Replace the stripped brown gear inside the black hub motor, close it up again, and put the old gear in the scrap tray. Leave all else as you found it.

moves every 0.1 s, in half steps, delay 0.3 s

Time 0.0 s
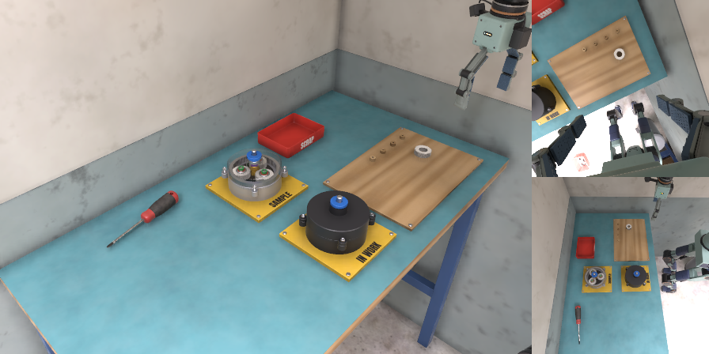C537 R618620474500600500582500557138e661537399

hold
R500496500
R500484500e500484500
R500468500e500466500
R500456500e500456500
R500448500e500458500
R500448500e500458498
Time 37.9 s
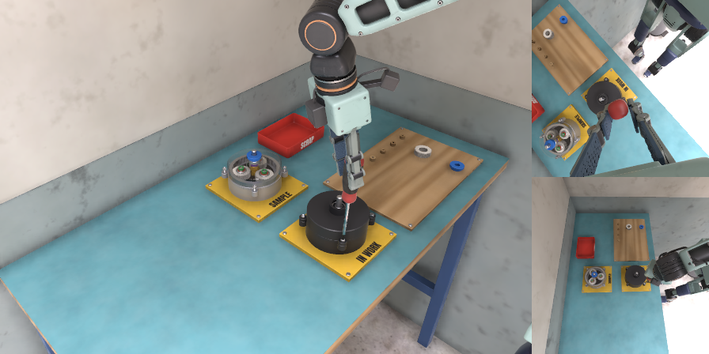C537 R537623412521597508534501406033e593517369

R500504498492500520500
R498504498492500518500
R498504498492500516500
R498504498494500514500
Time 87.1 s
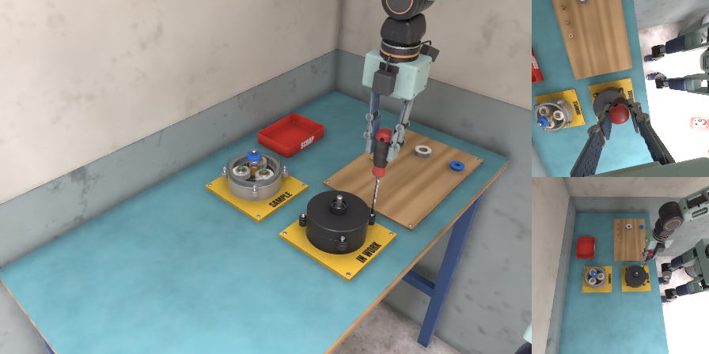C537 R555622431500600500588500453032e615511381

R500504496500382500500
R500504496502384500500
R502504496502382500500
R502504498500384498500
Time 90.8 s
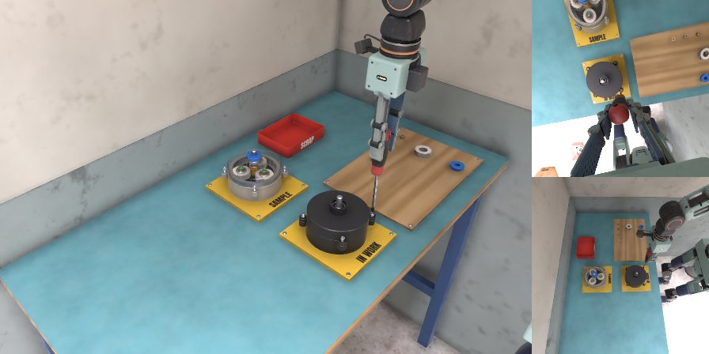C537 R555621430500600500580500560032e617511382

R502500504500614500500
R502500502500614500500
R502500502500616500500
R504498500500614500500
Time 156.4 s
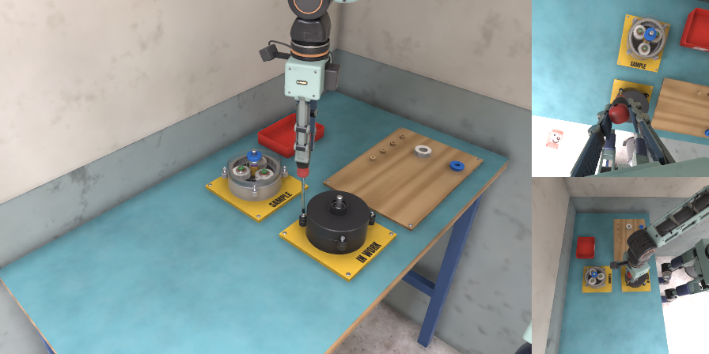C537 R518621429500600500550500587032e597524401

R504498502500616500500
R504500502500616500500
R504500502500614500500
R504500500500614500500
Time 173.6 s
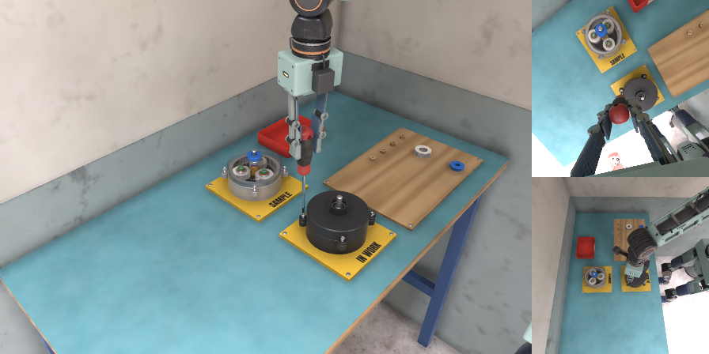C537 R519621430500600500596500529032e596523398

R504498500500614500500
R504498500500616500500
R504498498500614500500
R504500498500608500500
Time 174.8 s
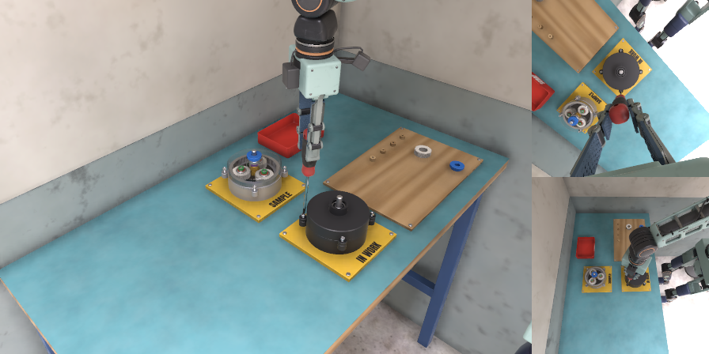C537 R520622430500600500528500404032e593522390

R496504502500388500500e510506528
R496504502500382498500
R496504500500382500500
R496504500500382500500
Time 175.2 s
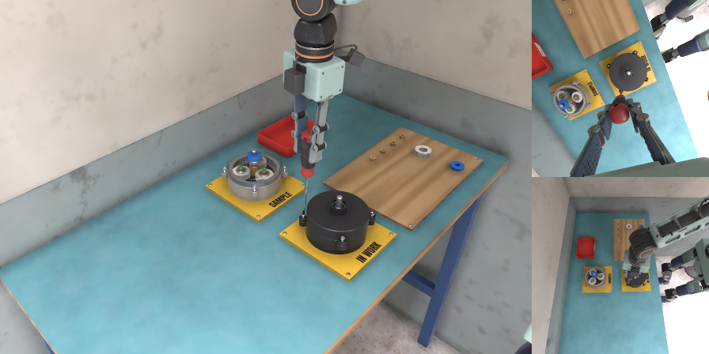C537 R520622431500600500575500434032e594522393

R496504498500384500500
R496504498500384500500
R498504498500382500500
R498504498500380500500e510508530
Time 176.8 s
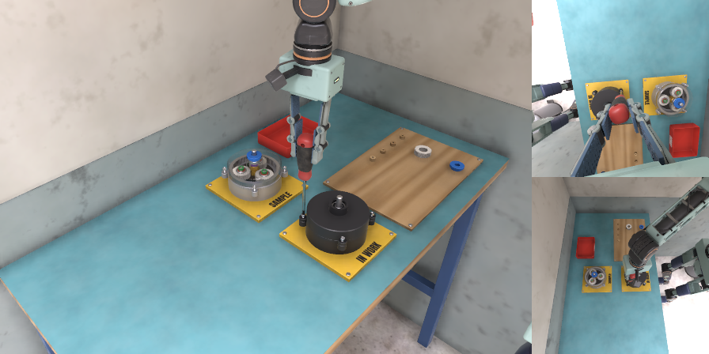C537 R519622429500600500407500537032e603529414

R502506506500382500500
R502506506500390500500
R500506504500432500500
R500506504500474500500
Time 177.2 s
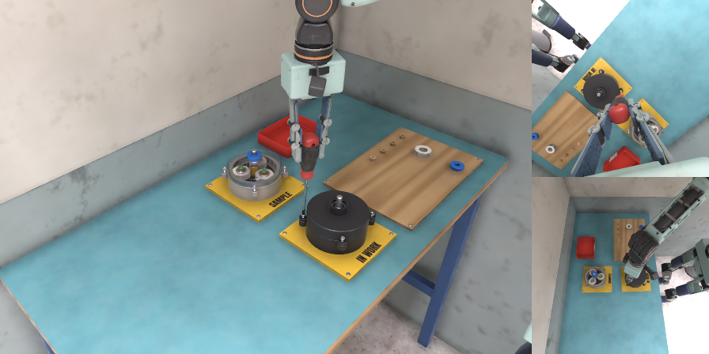C537 R520622429500600500412500452032e605534421

hold
R500506502502500500500
hold
R500502502
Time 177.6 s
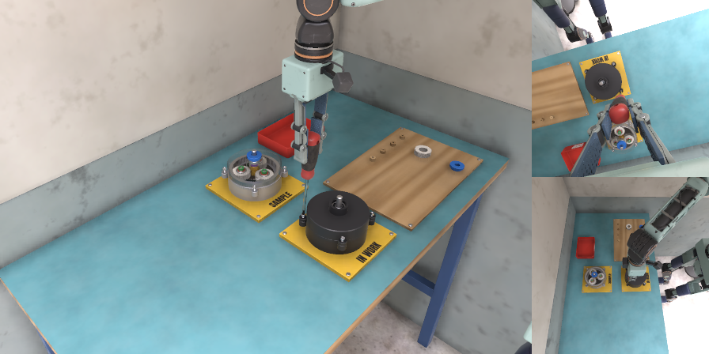C537 R520622430500600500431500428032e606536423

R500498502
R500486502502502500500
R496474500502508502500
R486468498504526504500
R472472496504548506500
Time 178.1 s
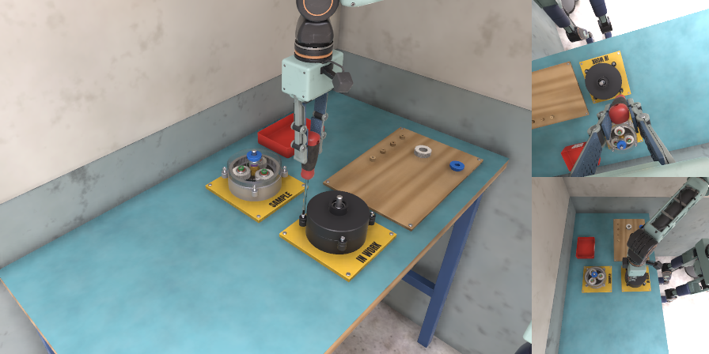C537 R520621430500600500431500428032e606535423

R456484496506574510500e478490474
R444496497506594514500
R438502497504604520500
R438506495502606522500
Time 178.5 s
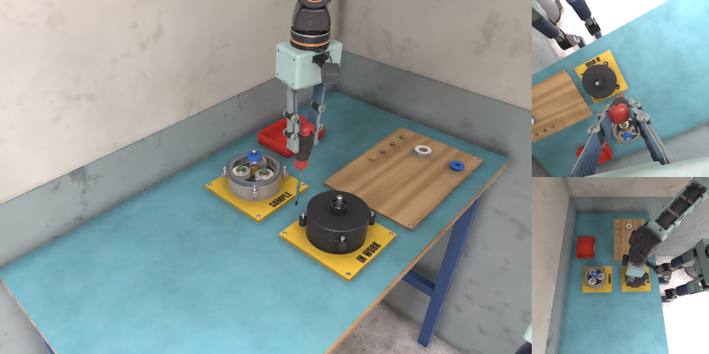C537 R514616430496600504410498456032e603532418

R440510497500606524500
R436514497498606526500
R436518499496604528500
R436522499494604532500
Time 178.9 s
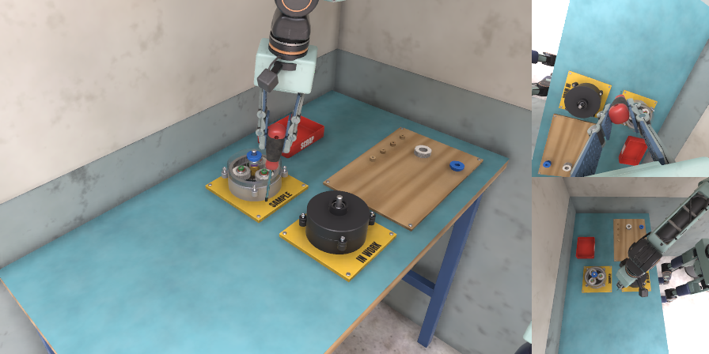C537 R501617429488599512407484532032e595531410

R438526499490604534500e462510474
R438528501488602536500
R438532503486602538500
R438536501484600540500
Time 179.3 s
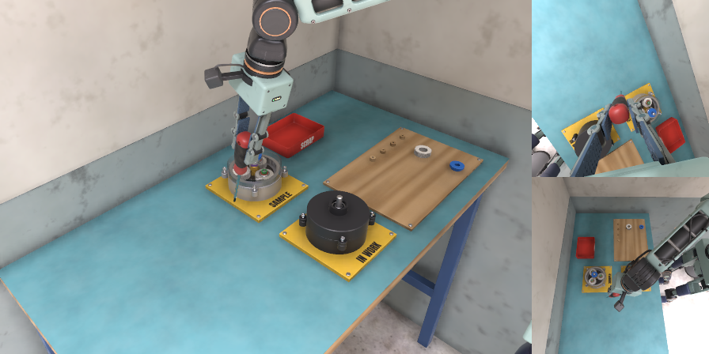C537 R487622428479596521461472588032e586532404

R440538501482596542500
R444542501482586540500
R456548500484568532500
R472550500488546522500
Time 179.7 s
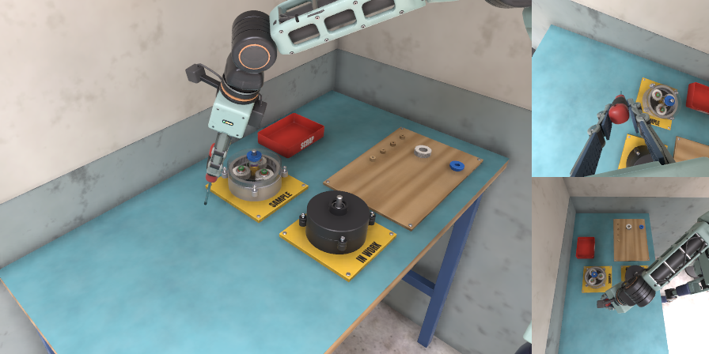C537 R474630429471591529538483591032e577537396

R492544500492522510500
R508540494494508500500
R520534486494502494500
R528532478490500490500
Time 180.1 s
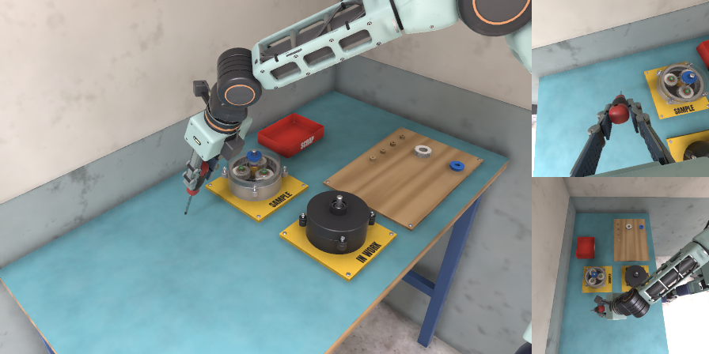C537 R467640429467589532570500572032e570542392

R534540472486500484500
R532544474484500482500
R530552474484500480500
R526548478484500484500e490530528
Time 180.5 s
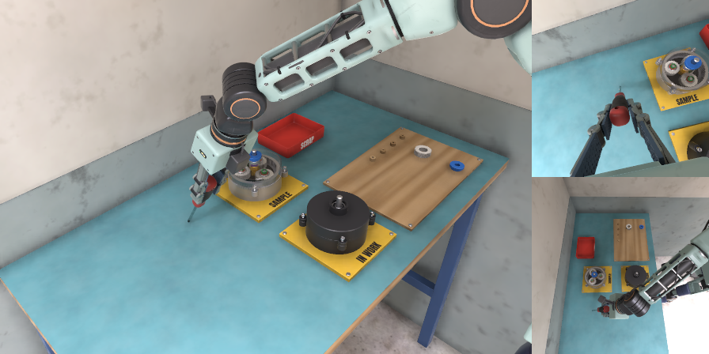C537 R472645424471592528570501571032e570542393

R524546478484500484500
R520546480486498486500
R516550482486498486500
R516552484486500486500
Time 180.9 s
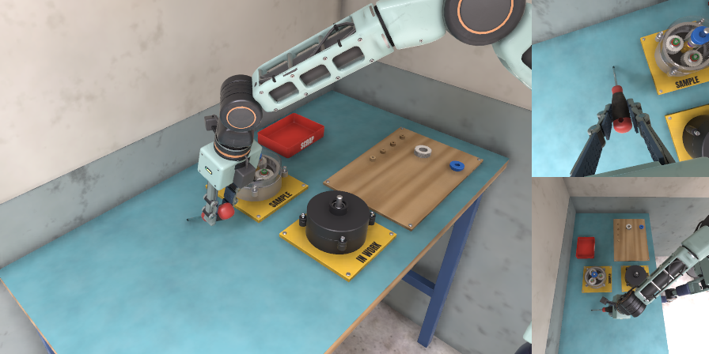C537 R478656419483597517571500571031e568548398

R512552488486500486500
R510548492486500486500
R506544494488500488500
R504536496490500490500
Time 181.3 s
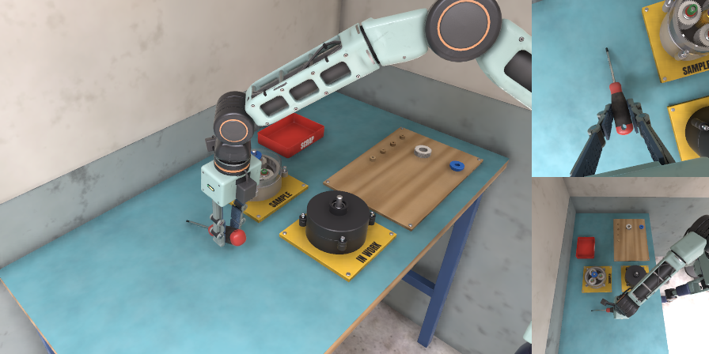C537 R481666416492599508570500571031e564556401

R502524498492500492500
R502514498
R502508500
hold
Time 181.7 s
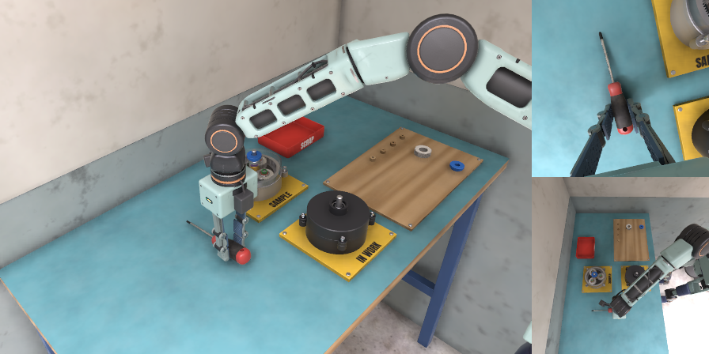C537 R482673415498600501570500571031e561564403

hold
hold
R502502500498500496525
hold
hold
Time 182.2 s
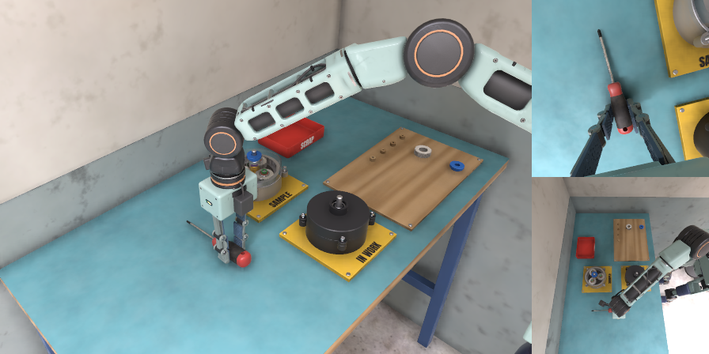C537 R482674415498600501570500571031e561565403

hold
hold
R498500500
hold
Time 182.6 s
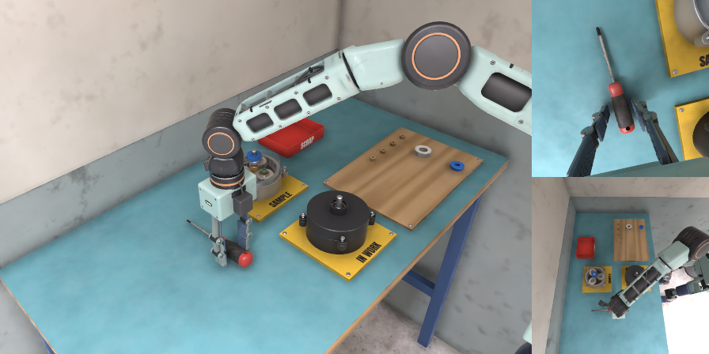C537 R482675415500600500570500571056e560566403

hold
hold
R500488500
R502476500
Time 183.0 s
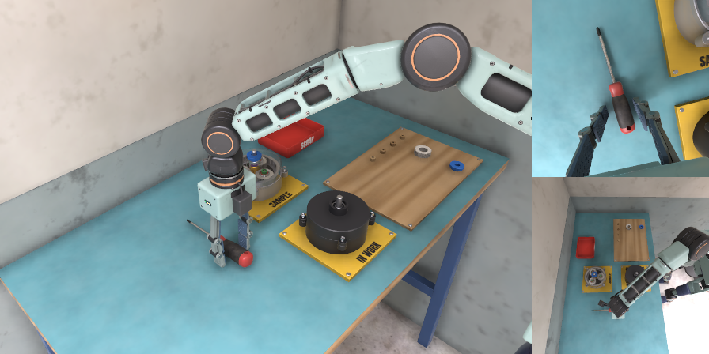C537 R482675415500600500570500571056e560566403

R506456500500502500500
R514444498498506500466
R538438496498516500500
R564444495500524500500
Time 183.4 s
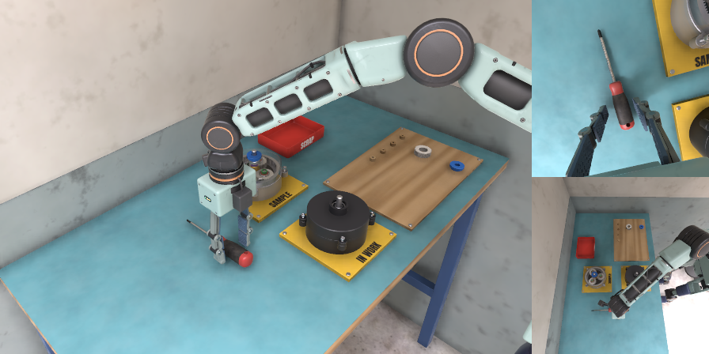C537 R482670415500600500571500571056e562563403

R584450493500532500500e564410499
R598456491500538498500e572408493
R604462491500542498500
R604468491498542498500
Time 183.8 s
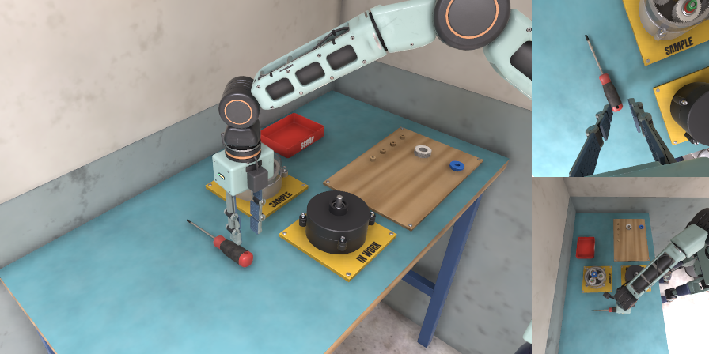C537 R495657414499600500582501558024e572546403

R606476491498542498500
R606482491500540498500
R600490491500538498500
R590498491498536498500
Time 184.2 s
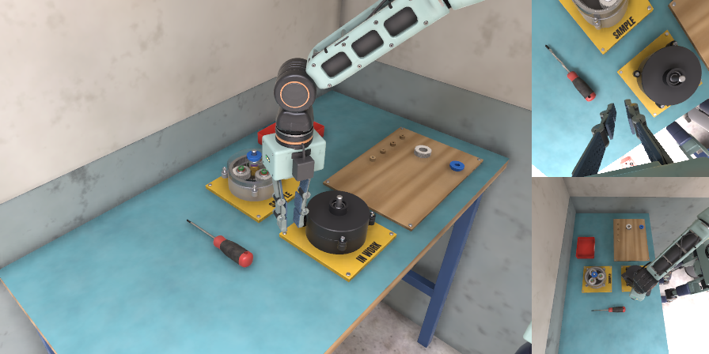C537 R517650412499600500595501530022e588528398

R566516495498526498500
R540530498500516498500
R516538498500508498500
R504540498
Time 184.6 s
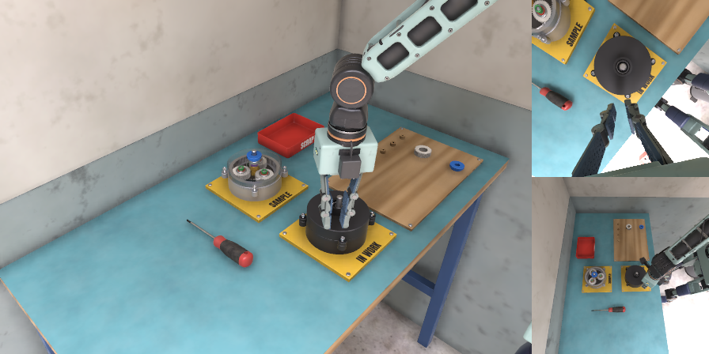C537 R536650410499600500600501505022e599520393

R500536500
R500528500
R500520500
R500512500500500500478
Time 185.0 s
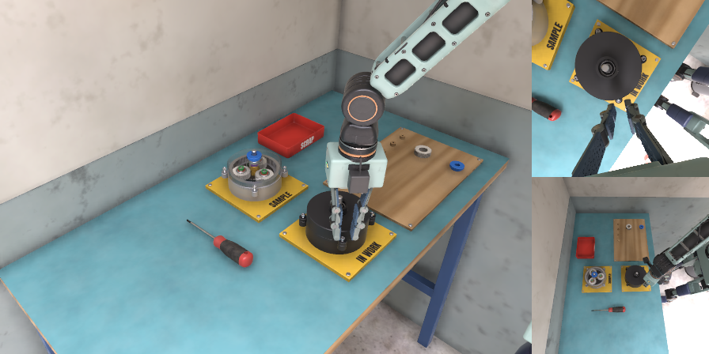C537 R538658410500600500600500501022e595522394

hold
hold
hold
R502500500
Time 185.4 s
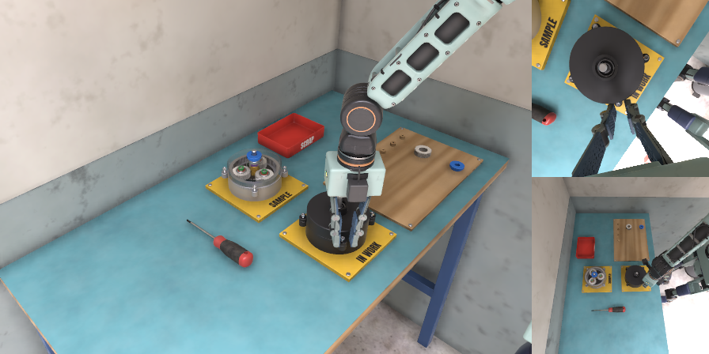C537 R538661410500600500600500502013e593523395

hold
hold
R502498500
R502496500
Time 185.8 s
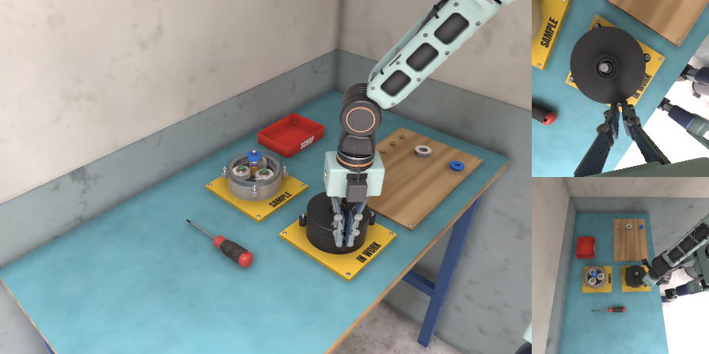C537 R538661410500600500600500502008e593523395

R502494500
hold
hold
hold
hold
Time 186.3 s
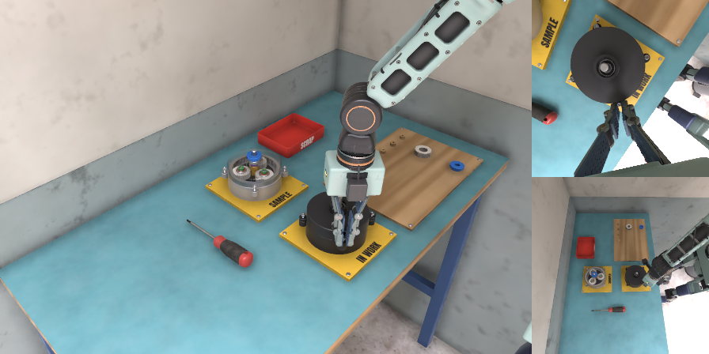C537 R538660410500600500600500502008e594523395

R502494500
R500488500
R500478500
R498468500
R500454504
R504448512
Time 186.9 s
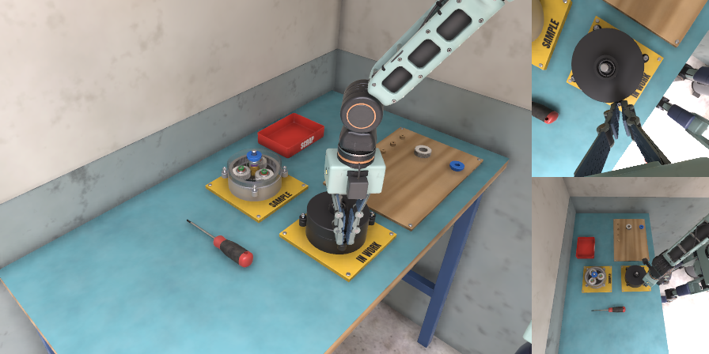C537 R538659410500600500600500501008e595522394

R510444532
R518448554e538488508
R527460576
R531478592
